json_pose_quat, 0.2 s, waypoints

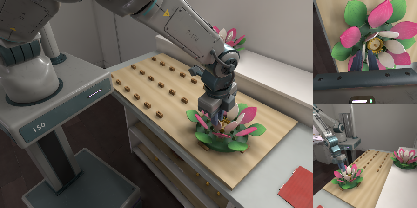R 550 287 110, 6 21 -98, 20 95 22, 14. Base. Camera 689 -186 549, -48 61 -63, 79 61 -2
{"arm": {"position": [0.550, 0.287, 0.110], "rotation": [0.017, 0.105, 0.988, 0.108], "gripper": 0.014}, "base": [0.000, 0.000, 0.000]}

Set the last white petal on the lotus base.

{"arm": {"position": [0.550, 0.284, 0.119], "rotation": [0.017, 0.105, 0.989, 0.107]}}
